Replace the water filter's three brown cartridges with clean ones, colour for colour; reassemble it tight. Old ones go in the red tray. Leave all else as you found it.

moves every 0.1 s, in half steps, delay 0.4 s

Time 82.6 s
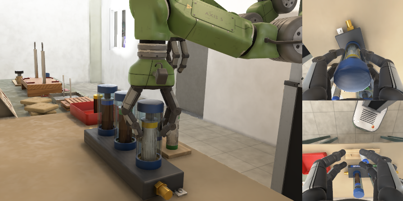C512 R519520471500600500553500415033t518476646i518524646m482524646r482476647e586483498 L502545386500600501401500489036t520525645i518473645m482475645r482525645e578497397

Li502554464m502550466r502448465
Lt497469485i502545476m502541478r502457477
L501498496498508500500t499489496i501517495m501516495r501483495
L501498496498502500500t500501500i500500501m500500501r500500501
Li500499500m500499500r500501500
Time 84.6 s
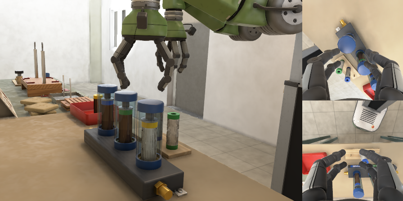C512 R519520470500600500553500415033t518476646i518524646m482524646r482476647e586484498 L495521396500600500401500513062t518539646i518461647m482461646r482539647e569481400

L493498516
L501498504500502502500
hold
hold
hold
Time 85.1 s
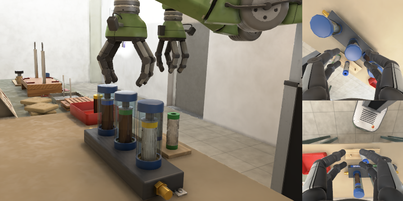C512 R519520471500600500553500415033t518476646i518524646m482524646r482476647e586484498 L487522410501600500405501531062t518539646i518461647m482461646r482539647e561480405

hold
hold
L502500498
hold
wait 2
L502516502
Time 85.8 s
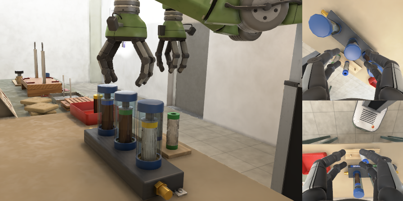C512 R519520471500600500553500415033t518476646i518524646m482524646r482476647e586484498 L487522410500600500405500531062t518539646i518461647m482461646r482539647e561480405

L502534502
L504552501
L502562502t500497501i500503500m500503501r500497500
L502564500t500496500i500507499m500507500r500493499
L502558500t500483497i500525495m500524495r500475495
L502548500t500496500i500503500m500503500r500497500
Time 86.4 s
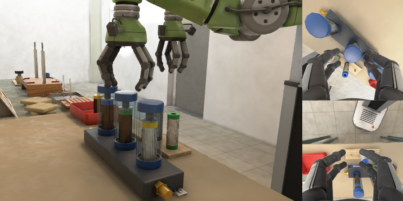C512 R519520471500600500553500415033t518476646i518524646m482524646r482476647e586484498 L487527410500600500405500531062t518539646i518461647m482461646r482539647e562484405

L504536499t500496501i500503501m500503501r500497501
L504526499t500493499i500514498m500514498r500487498
Lt500473490i500539484m500539484r500461483
Lt500460479i500554466m500554466r500445465
Lt500459477i500556461m500556461r500444461
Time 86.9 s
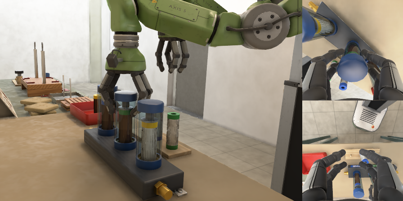C512 R519520471500600500553500415033t518476646i518524646m482524646r482476647e586484498 L487542410500600500405500531043t518529646i518471646m482470646r482529646e563491404

Lt499461478m500555462
L502498500500494500500
L502498500500486500500t499462479i500555462
L502498500500470500500
L504498499500448500500
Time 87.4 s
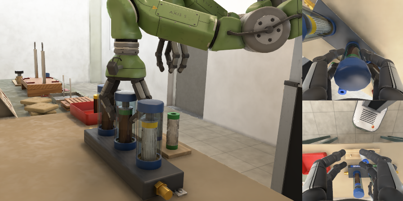C512 R519520471500600500553500415033t518476646i518524646m482524646r482476647e586484498 L487545410500600500405500531035t520525645i518474646m482474646r482526645e564491404

L502498500500424502500
L502498500500404500500
L502498500500396500500
L502498500498394500500
L504498499498394500500
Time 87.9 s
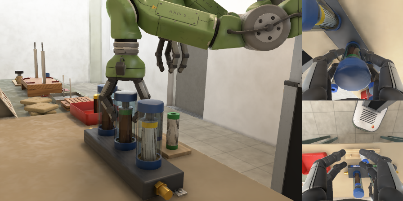C512 R519520471500600500553500415033t518476646i518524646m482524646r482476647e586484498 L487545410500600500400500493035t520525645i518474646m482474646r482526645e564490404

L504498499500396500500
L504498499500396500500
L504498499498396500500
L504498499498396500500
L504498499500396500500
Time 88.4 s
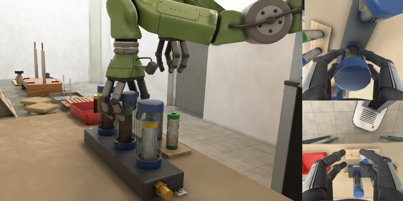C512 R519520471500600500553500415033t518476646i518524646m482524646r482476647e586484498 L487544410500600500451500413035t520525645i518474646m482474646r482526645e564486404

L504498499500396500500
L502498500500396500500
L502498500500396500500e496490501
L504498499500396498500t498462479i501555462m501554463r501445461
L502498500500396498500
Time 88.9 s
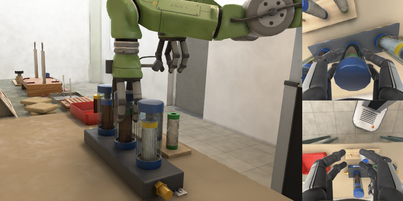C512 R519520471500600500553500415033t518476646i518524646m482524646r482476647e586484498 L487544410500600500546500411035t520525645i518474646m482474646r482526645e565482404

L502498500500394500500i501554463m501554463r501445461
L502498500500396500500i501555462m501554463r501445461
L502498500500396500500
L502498500500396500500
L502498500500396498500
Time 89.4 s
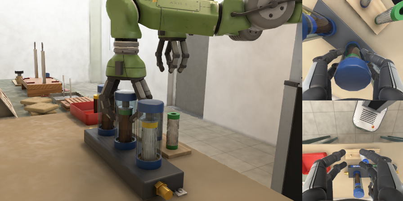C512 R519520471500600500553500415033t518476646i518524646m482524646r482476647e586484498 L487544410500600500599500490036t519525645i518474646m482474646r482526645e564478404

Re498498500 L502498500500396498500e496502501
L502498500500398500500t499470486i501545475m501545476r501455474
L504498499500418500500t500489497i500518495m500517495r500482495
L502498500500442500500t500501500i500500501m500500501r500500501
L502498500500468500500t500501500i500499500m500499500r500501500
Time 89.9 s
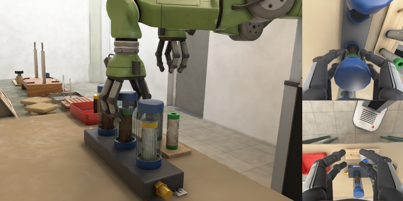C512 R519520471500600500553500415033t518476646i518524646m482524646r482476647e586483498 L487544410500600500564500577035t519525645i518474645m482474646r482526645e564475405

L502500500502486500500t500501500i500499500m500499500r500501500
L502500500502500500500t500501499i500499499m500499499r500501499
L502500500500514500500t500505500i500494500m500494500r500505500
L502500500500552502500t499509501i500491500m500491500r500508500
L502500500500590502500t499510501m500491500r500509500
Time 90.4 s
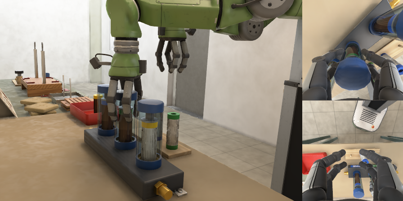C512 R519520471500600500553500415033t518476646i518524646m482524646r482476647e586483498 L487544410501600500521500598041t519529645i518471646m482471646r482529646e564474404

L504498499500608500500t499504501i500496500m500495500r500505500
L502498500500610500500m500499500r500501500
L502500500500610500500
L502498500500610500500
L502500502500610500500
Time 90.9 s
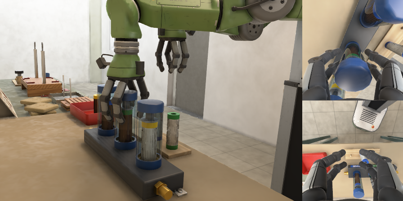C512 R519520471500600500553500415033t518476646i518524646m482524646r482476647e586483498 L487544410500600500571500570059t518538646i518463646m482463646r482538646e564476404

L502500500500610500500
L502500500500610500500
L502498500500610500500
L502498502500610500500
L502498500500610500500
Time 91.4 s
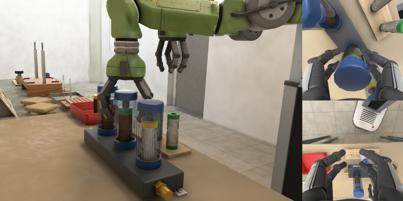C512 R519520471500600500553500415033t518476646i518524646m482524646r482476647e586483498 L487544410500600500596500473058t518537646i518463646m482463646r482537646e564480404

L502500500500610500500
L502500500500612500500
L502500500500612500500
L502498500500610500500
L502498500500610500500
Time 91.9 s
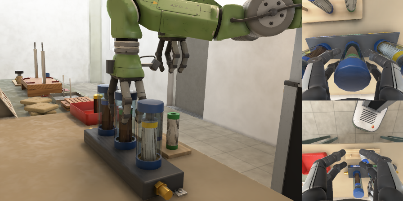C512 R519520471500600500553500415033t518476646i518524646m482524646r482476647e586483498 L487544410500600500526500403058t518537646i518463646m482463646r482537646e564484404

L502500502500610500500
L502500500500610500500
L502500500500610500500
L502498500500610500500
L502498502500606500500
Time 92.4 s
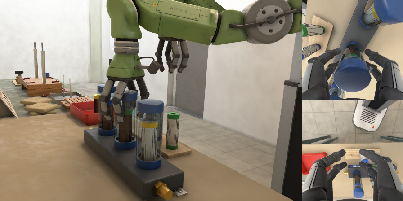C512 R519520471500600500553500415033t518476646i518524646m482524646r482476647e586483498 L487544410500600500429500430058t518537646i518463646m482463646r482537646e564487404

L502498500500582500500
L504500499500554500500t500497500i500502500m500502500r500498500
L504500499500528500500t500492500i500508500m500508500r500492500
L502500500500510500500t500488500i500512500m500512500r500488500
Lt500496500i500506500m500506500r500494500
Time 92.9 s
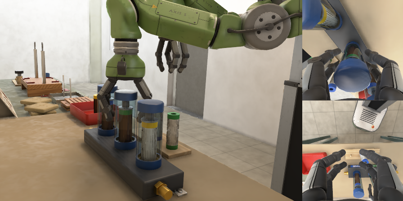C512 R519520471500600500553500415033t518476646i518524646m482524646r482476647e586483498 L487544410500600500402500518058t518537646i518463646m482463646r482537646e564490404

L502498500t500483495i500525492m500525492r500475492
Lt500468485i500544477m500545477r500455477
Lt500458477i500554464m500555463r500444463
Lm500554465
Lm500553465
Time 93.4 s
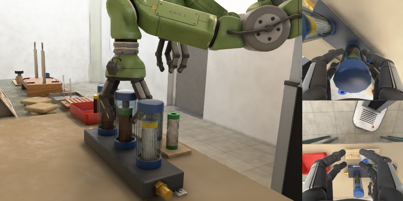C512 R519520471500600500553500415033t518476646i518524646m482524646r482476647e586483498 L487545410501600500405501531040t518529646i518472646m482472646r482529646e564491404

L502494500t499462479
L502492500
L504492499500502502500
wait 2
L502492500500454500500
L502492500500406500500
L502492500498390500500
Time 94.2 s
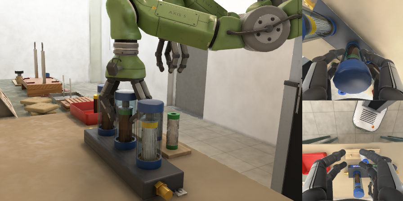C512 R518520471500600500553500415033t518476646i518524646m482524646r482476647e586483498 L487545410500600500405500531035t519525645i518474645m482474645r482527645e564491404

L502492500498390500500
L502492500498390502500
L502492500500390502500
L502492500500390500500
L502492500500388500500
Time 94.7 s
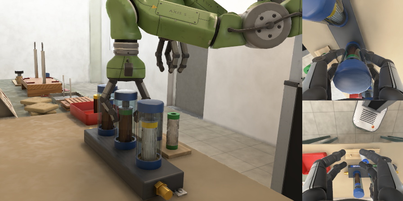C512 R519520471500600500553500415033t518476646i518524646m482524646r482476647e586483498 L487545410501600500406501466035t519525645i518474645m482474645r482527645e564488404

L502492500498388500500
L502492500498388500500
L502492500500390500500
L502492500500390500500
L504492499500390500500
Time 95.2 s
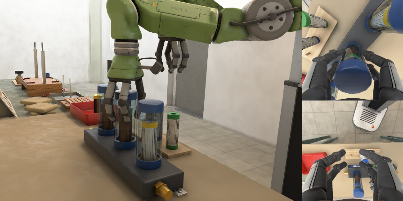C512 R519520471500600500553500415033t518476646i518524646m482524646r482476647e586483498 L487545410500600501482501402036t519525645i518474645m482474645r482527645e565484404

L504492499500390500500
L503492497500390498500e494486499
L504492499500388498500
L504492499500388500500
L504492499500390500500
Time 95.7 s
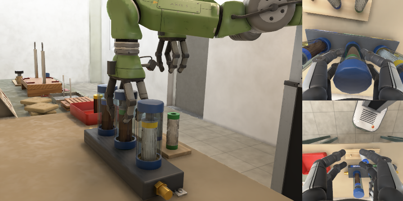C512 R518520471500600500553500415033t518476646i518524646m482524646r482476647e586483498 L487545410499600500576501435035t519525645i518474645m482474645r482527645e565479404

L504492499500390500500e494488499
L504492499500390500500e496496499
L504492499500390500500e496498499
L504492499500394500500t499470487i501543477m501543477r501456476e496500499
L504492499502414500500t500489497i500517495m500517495r500483495e496498499
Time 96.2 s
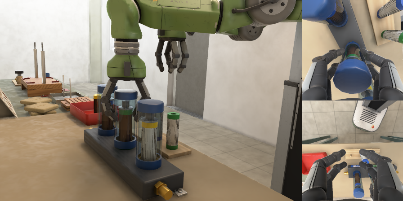C512 R518520471500600500553500415033t518476646i518524646m482524646r482476647e586483498 L487544410500600500594500534036t519525645i518474645m482474645r482527645e565476404

L504492499502440500500t500501500i500500501m500500501r500500501e496496499
L504492499500466500500t500501500i500499500m500499500r500501500
L504494499500486500500t500501500i500499500m500499500r500501500
L504496499500500500500t500501499i500499499m500499499r500501499
L502498500500514500500t499504500i500495500m500495500r500505500
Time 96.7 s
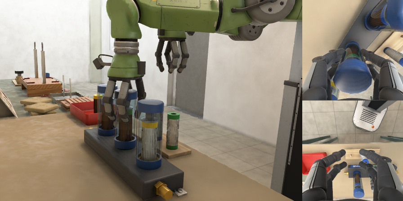C512 R519520471500600500553500415033t518476646i518524646m482524646r482476647e586483498 L487544410500600500531500595037t520527645i518473645m482473646r482528646e564476404

L502500500500552500500t499508500i500492500m500491500r500507500
L504500499500590500500t499509501
L504500501500608500500t499504501i500495501m500496501
L502500502502612500500i500498501
L502500500502612500500
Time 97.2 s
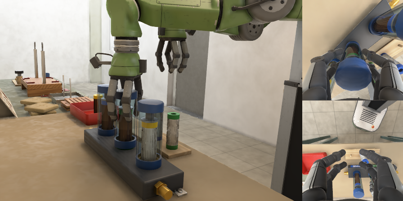C512 R519520471500600500553500415033t518476646i518524646m482524646r482476647e586483498 L487543410500600500530500595046t519531645i518469646m482469646r482532646e564476404

L502500500500610500500
L502500500500610500500
L502498500500610500500
Re498498500 L502498500500610500500e498522500
L502500502500610500500
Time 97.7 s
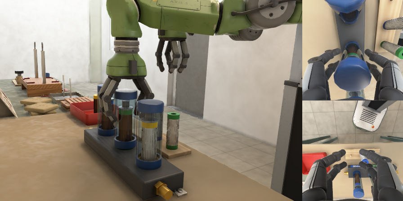C512 R519520471500600500553500415033t518476646i518524646m482524646r482476647e586483498 L487544410500600500597500525058t518537646i518463647m482463647r482537646e564480404

L502500502500610500500
L502498500500610500500
L504500499500610500500
L502500500500610500500
L502498500500610500500
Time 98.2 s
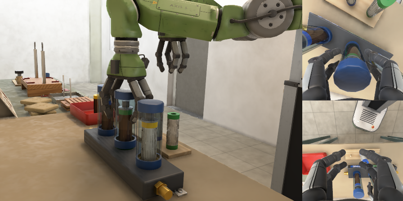C512 R519520471500600500553500415033t518476646i518524646m482524646r482476647e586483498 L487544410500600500570500429058t518537646i518463647m482463647r482537646e564485404

L502498500500610500500
L502500500500610500500
L502500500500610500500
L502498500500612500500
L502498502500612500500
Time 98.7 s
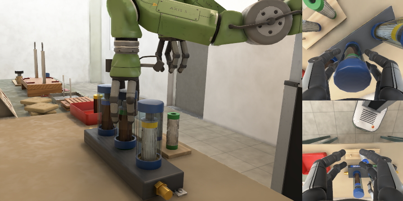C512 R519520471500600500553500415033t518476646i518524646m482524646r482476647e586483498 L487544410500600500473500404058t518537646i518463647m482463647r482537646e564488404

L502500500500610500500
L502500500500606500500
L502498500500580500500
L502498502502552500500t500497501i500503500m500503500r500498501
L504500499500528500500t500492501i500509500m500509500r500492501
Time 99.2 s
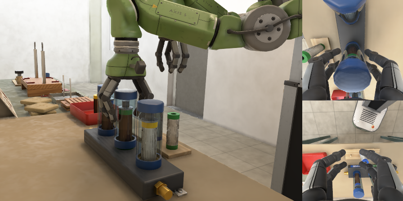C512 R519520471500600500553500415033t518476646i518524646m482524646r482476647e586483498 L487544410500600500403500475058t518537646i518463647m482463647r482537646e564492405

L504500499500512500500t500488500i500512500m500512500r500488500
L502498500t500494499i500508499m500508499r500492499
Lt500481494i500526491m500527491r500473491
Lt500466484i500545476m500545476r500454476
Lt500457475i500555462m500556461r500444462
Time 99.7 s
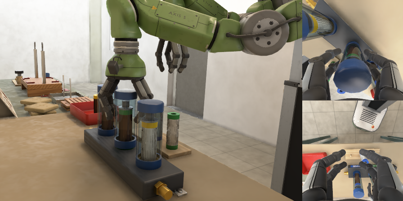C512 R519520471500600500553500415033t518476646i518524646m482524646r482476647e586483498 L487544410500600500405501530048t518532647i518467647m482468647r482533647e563493404

L502496500500492502500t500458476i500554463m500554462r500445463
L502494500500454502500i500553464m500554463r500446464
L504494499498412500500t499460478r500447465
L502494500498392500500t498461478e498490500
L502494500500390500500
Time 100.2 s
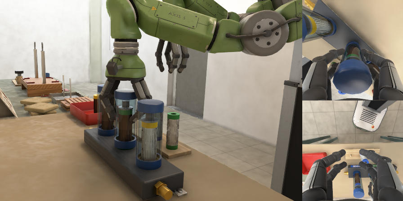C512 R519520471500600500553500415033t518476646i518524646m482524646r482476647e586483498 L487545410501600500405501530036t519526645i518474645m482474646r482526645e563493404

L502494500500388502500
L504494499498390500500
L504494499498390500500
L502494500498390500500
L504494499500390500500
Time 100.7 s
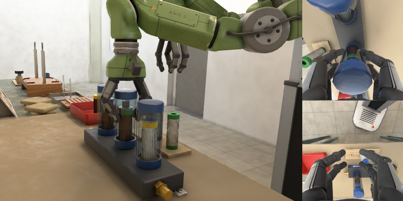C512 R519520471500600500553500415033t518476646i518524646m482524646r482476647e586483498 L487545410501600501415501448035t520525645i518474645m482474645r482526645e564491404

L504494499500390500500e498486500
L504494499498388498500
L504494499498388498500
L504494499500388500500
L504494499500390500500
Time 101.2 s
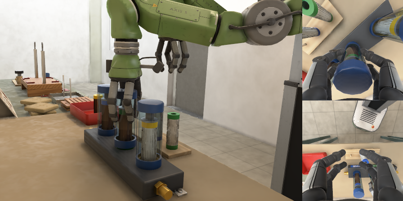C512 R519520471500600500553500415033t518476646i518524646m482524646r482476647e586483498 L487544410500600501502501400035t520525645i518474645m482474645r482526645e565487404

L504494499500390498500e494486501
L504494499500390498500
L504494499500390500500
L504494499500388500500t498461479i501553464m501554463r501447464
L504494499500390498500i501553464m501554463r501447464
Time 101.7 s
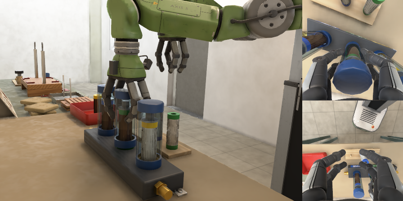C512 R519520471500600500553500415033t518476646i518524646m482524646r482476647e586483498 L487544410500600500588500453035t520525645i518474645m482474645r482526645e565483404

L504494499500390498500i501553464m501554463r501447464
L504494499500390500500i501553465m501554463r501447465
L504494499502392500500t498469486i501544477m501545476r501456477e498486498
L504494499502414500500t499489497i501517495m501517495r501483495
L504494499500440500500t500501500i500500501m500500501r500500501
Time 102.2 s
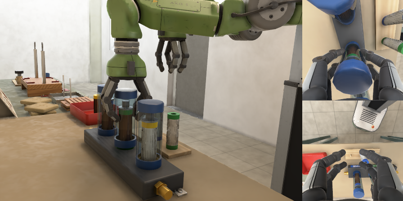C512 R519520471500600500553500415033t518476646i518524646m482524646r482476647e586483498 L487544410500600499585500552035t520525645i518474645m482474645r482526645e564478405

L504496499500466500500t500501500i500499500m500499500r500501500
Lt500501500i500499500m500499500r500501500
L502498500500502500500t500501499i500499499m500499499r500501499
L502498500500514500500t500504500i500495500m500494500r500504500
L502498500500550500500t499508500i500492500m500491500r500507500
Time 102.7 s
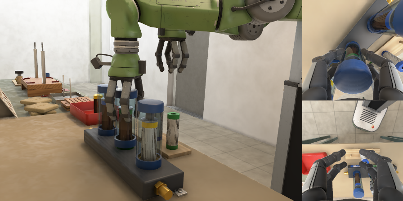C512 R519520471500600500553500415033t518476646i518524646m482524646r482476647e586483498 L487544410500600500523500597040t520528646i518472646m482472646r482529646e564475404

L504498499502590500500t499507501r500507500
L502500502502608500500m500496500r500504500
L502500502500610500500
L502498500500610502500t499500500
Re498498500 L504500499500610500500e500524500
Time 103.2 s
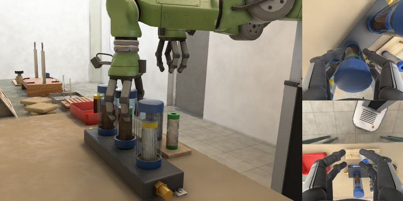C512 R519520471500600500553500415033t518476646i518524646m482524646r482476647e586483498 L487543410500600500546500589053t520534646i518466646m482466646r482534646e564476404

L502500500500612500500
L502500500500610500500
L502498500500610500500
L502498500500610500500
L502500500500610500500
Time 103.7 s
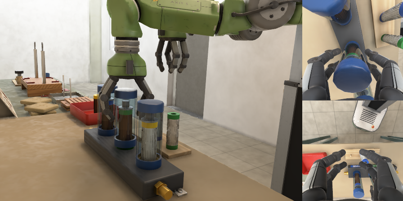C512 R519520471500600500553500415033t518476646i518524646m482524646r482476647e586483498 L487544410500600500600500505058t518537646i518463646m482463646r482537646e565481404

L502500500500610500500
L502500500500610500500
L502500502500610500500
L502498502500610500500
L502498500500610500500
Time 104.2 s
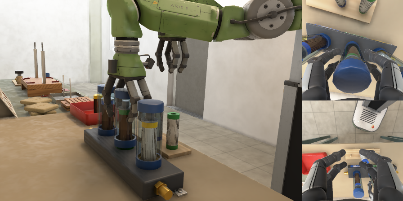C512 R519520471500600500553500415033t518476646i518524646m482524646r482476647e586483498 L487544410500600500554500416058t518537646i518463646m482463646r482537646e564485404

L502498500500612500500
Re498498500 L502500500500610500500e496520501
L502500500500610500500
L502498500500610500500
L502500500500610500500
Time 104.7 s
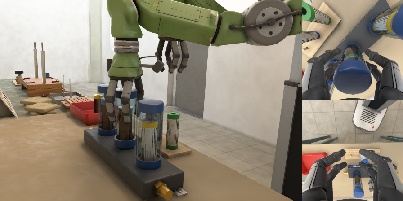C512 R519520471500600500553500415033t518476646i518524646m482524646r482476647e586483498 L487544410500600500454500411058t518537646i518463646m482463646r482537646e564489404

L502498502500606500500
L502498502500582500500
L502500500500554500500t500498500i500502500m500502500r500497500
L502500500500528502500t500492500i500508500m500508500r500492500
L502498500500510502500t500488500i500512500m500512500r500488500
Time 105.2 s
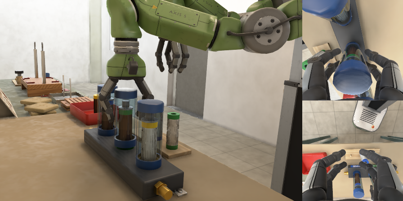C512 R519520471500600500553500415033t518476646i518524646m482524646r482476647e586483498 L487544410500600500400500495058t518537646i518463646m482463646r482537646e563493404

L504498499500502500500t500496500i500506500m500506500r500494500
Lt500482495i500526492m500526492r500474492
Lt500467485i500544477m500544477r500454476
L502498500t500457476i500554464m500555463r500443461
L502496500500492500500m500553464r500445462
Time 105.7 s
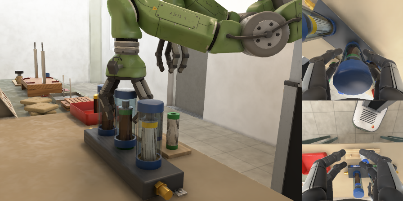C512 R519520471500600500553500415033t518476646i518524646m482524646r482476647e586483498 L487544410500600500405500531042t518529647i518471646m482471646r482529646e563494404

L502496500500454500500t499460478r500446463
L502496500500412500500
L504496499500392500500
L504496499498390500500
L504496499498390500500
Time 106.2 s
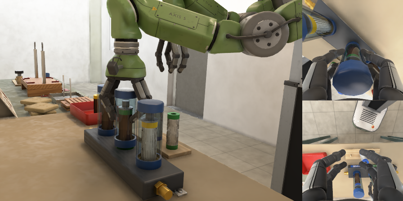C512 R519520471500600500553500415033t518476646i518524646m482524646r482476647e586483498 L487544410500600500403500524036t519525645i518474645m482474645r482526645e563493404

L504496499500390500500
L504496499500390500500e500490498
L504496499498390500500
L504496499498388500500
L504496499500390500500
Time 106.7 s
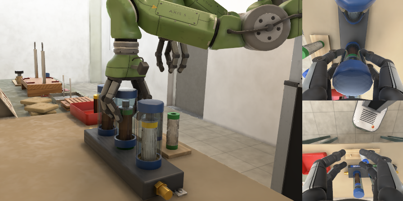C512 R519520471500600500553500415033t518476646i518524646m482524646r482476647e586483498 L487544410500600500427500431036t519526645i518474645m482474645r482526645e564489404

L504496499500390500500
L504496499500390500500
L504496499500390500500
L504496499500390500500
L504496499500390498500e496486501
